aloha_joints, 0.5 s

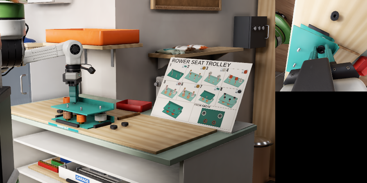R joints -25 77 82 98 -78 -100 -149, 751 -199 94, 0 0 -100, 98 -21 0, 27. Torso joints 427. Base. Camera -1092 -309 449, 98 -9 -17, -9 -100 0
[-0.432, 1.344, 1.427, 1.718, -1.362, -1.744, -2.606, 0.28, 0.427, 0.000, 0.000, 0.000]

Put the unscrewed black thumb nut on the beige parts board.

[-0.434, 1.334, 1.420, 1.721, -1.356, -1.751, -2.696, 0.44, 0.427, 0.000, 0.000, 0.000]
